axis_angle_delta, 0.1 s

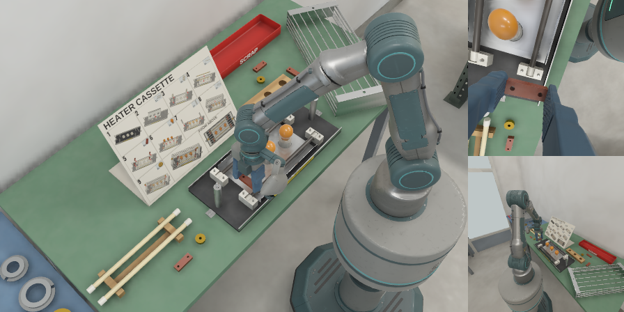R 322 279 133, -10 1 -99, -99 -2 10, 55. Base. Camera -171 858 1347, 41 -41 -82, -72 -69 -2

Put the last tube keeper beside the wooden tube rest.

position: 0.2 3.3 2.9; rotation: -0.02 -0.02 -1.00 7.9; gripper: 4.5
base: 0.0 0.0 0.0
